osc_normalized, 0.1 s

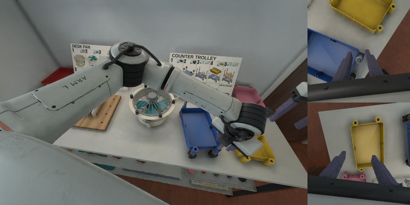R 587 -356 199, 0 0 -100, 0 100 0, 75. L 437 -157 133, 28 -19 -94, -58 -82 0, 38. Base. Head 23 48. Camera 142 31 599, 62 26 -74, 39 -92 0

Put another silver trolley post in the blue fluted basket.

[0.000, 0.000, 0.000, 0.000, 0.000, 0.000, -0.18, -0.001, 0.000, 0.045, 0.000, 0.000, 0.000, 0.41, 0.000, 0.000, 0.000, 0.000, 0.000]
